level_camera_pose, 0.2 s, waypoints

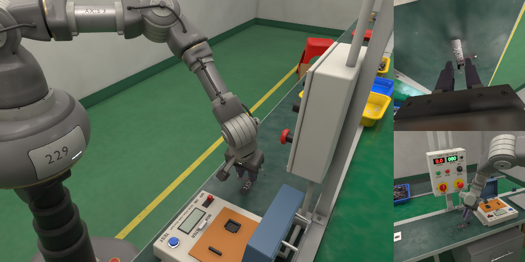R 152 602 686, 22 91 34, -84 0 54, 26. Camera 661, 0 55 84, 100 0 0
R538651422522591534416500554026

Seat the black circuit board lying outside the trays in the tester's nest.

R538654422523591534416501555026
